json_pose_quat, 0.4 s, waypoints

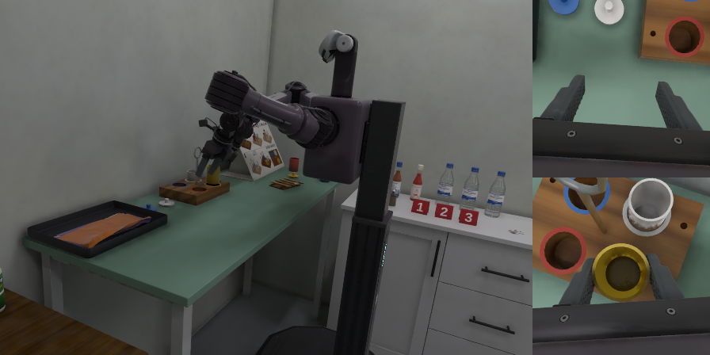R 547 -2 102, 49 23 -84, 42 -91 0, 54. L 447 203 152, 43 0 -90, 1 -100 0, 78. Base. Camera -277 1342 489, 39 -89 -25, -91 -42 8
{"right": {"position": [0.547, -0.002, 0.102], "rotation": [0.062, -0.937, -0.206, -0.274], "gripper": 0.054}, "left": {"position": [0.447, 0.203, 0.152], "rotation": [0.001, 0.976, 0.004, 0.219], "gripper": 0.078}, "base": [0.000, 0.000, 0.000]}

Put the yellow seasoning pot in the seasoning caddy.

{"right": {"position": [0.548, -0.002, 0.093], "rotation": [0.061, -0.937, -0.207, -0.274], "gripper": 0.051}, "left": {"rotation": [0.001, 0.976, 0.003, 0.219]}}
